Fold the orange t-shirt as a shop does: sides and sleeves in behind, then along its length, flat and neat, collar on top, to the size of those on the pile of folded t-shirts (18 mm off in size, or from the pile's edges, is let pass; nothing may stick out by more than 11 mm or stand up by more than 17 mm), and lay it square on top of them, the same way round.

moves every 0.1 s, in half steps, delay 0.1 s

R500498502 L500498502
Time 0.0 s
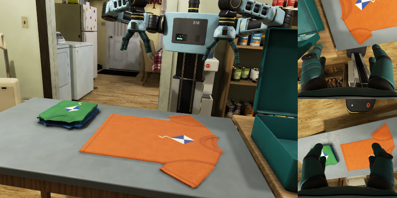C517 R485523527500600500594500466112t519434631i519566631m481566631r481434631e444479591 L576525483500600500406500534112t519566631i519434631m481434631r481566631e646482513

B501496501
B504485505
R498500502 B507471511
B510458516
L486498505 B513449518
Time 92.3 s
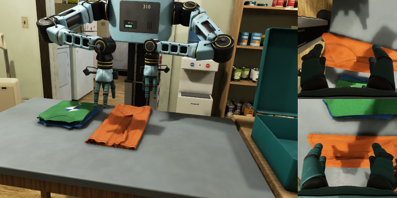C517 R458573472501600500512500599112t519434631i519566631m481566631r481435631e391507509 L504573511500600500511500401112t519566631i519434631m481434631r481566631e577514489

B465500500
B452500500
B443500500
B439500500
B438500501
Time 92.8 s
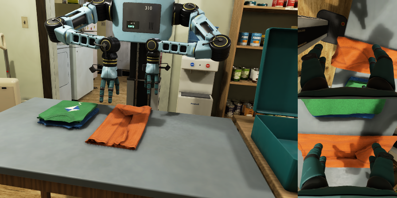C517 R461573492501600500512500599112t519434631i519566631m481566631r481435631e394507528 L507572530500600500511500401112t519566631i519434631m481434631r481566631e580514508

B442500501
B449500500
B459500500
B472500500
B487500500
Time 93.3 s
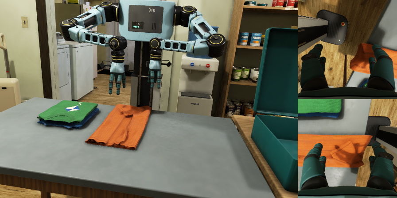C517 R465573521501600499512501599112t519434631i519566631m481566631r481435631e398507556 L512572559500600499511499401112t519566631i519434631m481434631r481566631e585514537

R499502494
hold
hold
hold
hold
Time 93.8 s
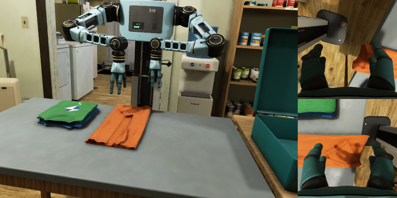C517 R466573522501600500512500599112t519434631i519566631m481566631r481435631e399507559 L512573561500600500511500401112t519566631i519434631m481434631r481566631e585514540

hold
hold
hold
hold
hold
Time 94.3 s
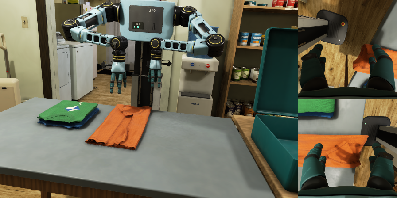C517 R466573523501600500512500599112t519434631i519566631m481566631r481435631e399507559 L512573561500600500511500401112t519566631i519434631m481434631r481566631e585514540

hold
hold
L494496499500500504500
L481490494503500510500
L465480485508502519500
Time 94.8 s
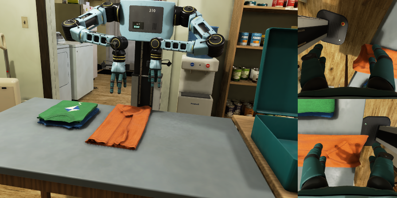C517 R466573523501600500512500599112t519434631i519566631m481566631r481435631e399507559 L512572562499600500511500401112t519566631i519434631m481434631r481566631e585514540

L448466481513504531500
L437456488522506542500e529492513
L442456519536510547500e536498523
L457460558552514545500e541504534
L468458589566516546500e546508540
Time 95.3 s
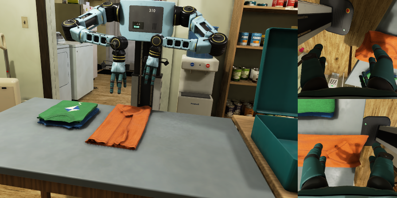C517 R466573523501600500512500599112t519434631i519566631m481566631r481435631e399507559 L501566561477596515505517402112t519566631i519434631m481434631r481566631e590513542

L471444603575512551500
L467426597580504559500
L459404574580492567500
L453388538579474573500e554498561
L453382494573454576500e556490563
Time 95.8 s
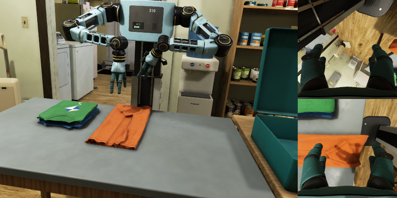C517 R466573523501600500512500599112t519434631i519566631m481566631r481435631e399507559 L495554578452568555488557419112t519566631i519434631m481434631r481566631e597514550

L457388444565434570500e558484565
L470410392556414559500e556478565
L488444348546398544500e552474566
L501488317526388526500e543476556
L495530316492388505500e519492528
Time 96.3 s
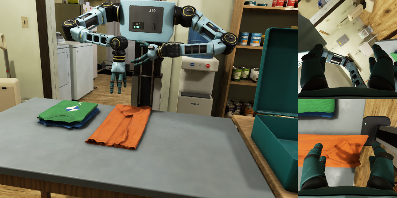C517 R466573523501600500512500599112t519434631i519566631m481566631r481435631e399507559 L486532567410513542485581443112t519566631i519434631m481434631r481566631e608511561

L481562341458402480500
L475588378437424452500e469528471
L480606415429446428500e458532458
L498622452431470408500e451528450
L517630486438492393500e449522446
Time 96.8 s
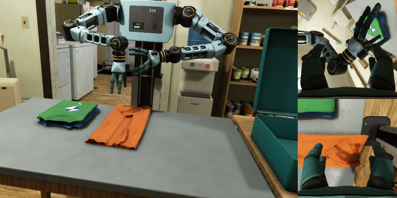C517 R466573523501600500512500599112t519434631i519566631m481566631r481435631e399507559 L482545533407528474537557427112t519566631i519434631m481434631r481566631e606514559

L539628510445512385500e449514444
L557618529453528380500e449508446
L572604540461540381500e451504448
L582588545469548384500e453500450
L588570544476552392500e456498454
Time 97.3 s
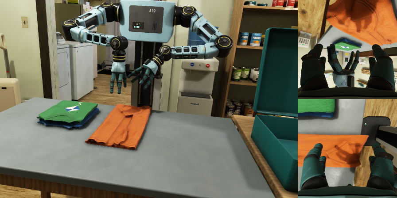C517 R466573523501600500512500599112t519434631i519566631m481566631r481435631e399507559 L492570535444574463546491412112t519566631i519434631m481434631r481566631e597516550

L588552540483552403500e460496459
L582536535490550415500e465496465
L571522528493544428500e469496471
L558512521497536442500e474496476
L544506516498526458500e480498484
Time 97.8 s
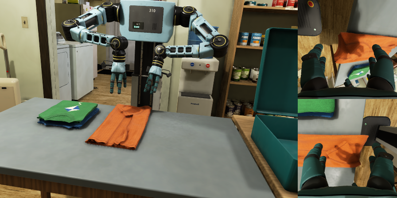C517 R466573523501600500512500599112t519434631i519566631m481566631r481435631e399507559 L509579542484592466500465406112t519566631i519434631m481434631r481566631e591515544

L527502512500516474500
L513500507501508486500
L504500504
hold
hold
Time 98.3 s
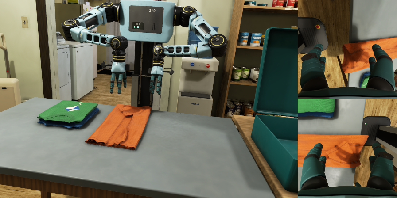C517 R466573523501600500512500599112t519434631i519566631m481566631r481435631e399507559 L514580543495594466486466407112t519566631i519434631m481434631r481566631e589515542

R501500508498500500500t500503500i500496500m500496500r500503500 Lt500497501i500504500m500503500r500496500
R499502516496500500500t500512500i500488500m500488500r500512500 L498500502498500500500t500487500i500512500m500512500r500488500
R500504526492500501500i500488500m500488500 L498500504496500500500i500512500
R499506534488502501500t500510500i500489500m500489500r500511500 L496500504t500489500i500511500m500510500r500489500
R498508544484502501500t500510500i500489500m500489500r500510500 L496500504494500501500t500489500i500511500m500510500r500489500
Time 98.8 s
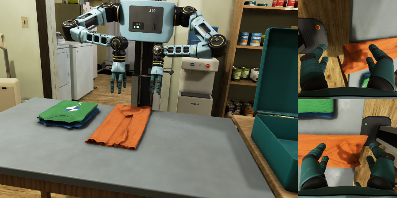C517 R466573525500600498512502599097t519444632i519557631m481557631r481443632e398507560 L514580543495594466486465407096t519556631i519444631m481443632r481557632e589515542

R497510553482502504500t500511500i500489500m500489500r500511500 L496500504494500503500t500488500i500511500m500510500r500489500
R498514562480500504500t500510500i500489500m500489500r500510500 L495502507492500503500t500489500i500511500m500510500r500489500
R498514566476500504500t500510500i500489500m500489500r500510500 L495504507492500503500t500489500i500511500m500510500r500489500
R499518572474502504500t500511500i500489500m500489500r500510500 L495504509490500501500t500488500i500511500m500510500r500489500
R499520572472502503500t500511500i500489500m500489500r500511500 L495506509490500501500t500495500i500511500m500510500r500489500
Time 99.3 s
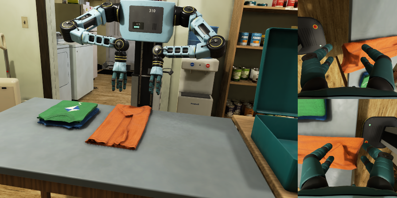C517 R465575534498599485512515598067t519458632i519542631m481542631r481457632e394509565 L513580544494592462486461409065t519539631i519459631m481456632r481542632e588516543

R498522570472502503500t500502499i500495499m500495499r500504499 L497508508490500501500t500495500i500505500m500510500r500496500
R500522566470502503500t500513496i500478495m500478495r500521495 L495508509490500501500i500504500m500504500r500495500
R501522560470502505500t500504499i500494499m500494499r500506499 L497510508490500501500t500499499m500501499r500498499
R501524552470502505500t500516497i500479495m500479495r500522495 L499510510490500501500t500493499i500511498m500509498r500488498
R502524544470502505500t500496502i500508502m500507502r500494502 L499512510488500501500t500499500i500501500m500503500r500498500
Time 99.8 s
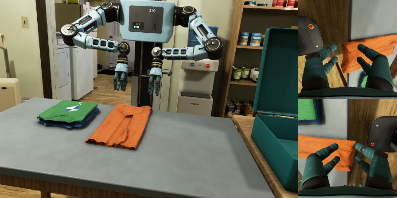C517 R465580547495594466513534593034t519473629i519523629m481523629r481475629e393515571 L512582545493589456486455412047t519531631i519468632m481467632r481532631e586519543

R503526536470502505500i500509502 L499512510488500503500
R503528530470502505500 L501516510482500504500m500498500
R504530526470500503500 L503518512476500504500i500498500m500499500r500502500
R504530522470500503500r500498500 L503524514472500503500t500501500
R504532520468500505500 L501528516470500505500
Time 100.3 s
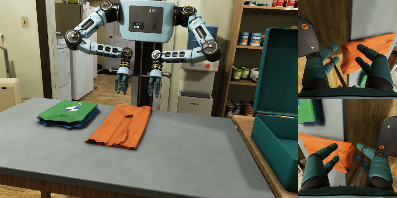C517 R465585554492585448513553584044t519470631i519530631m481529631r481470631e396522574 L512585546492584447487446417044t519530631i519470631m481470631r481530631e584522545

R502534518470500505500 L502534518470500505500
R501536516470500505500 L502536518470500505500
R501536514470500505500e526534524 L502538518470500505500e481536534
R503536514470500503500e523536536 L501540516470500505500e488540545
R503534512470500503500e520538546 L501540514470500505500e493540553
